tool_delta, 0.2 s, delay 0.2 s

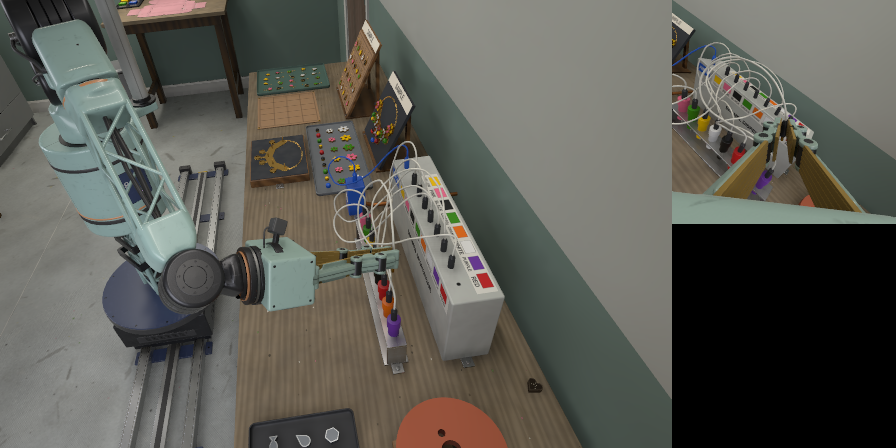R 48 586 561, 86 31 39, 49 -37 -79, 11. Camera 844, -4 66 75, 100 7 0

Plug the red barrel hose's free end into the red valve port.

R491554568482521545489
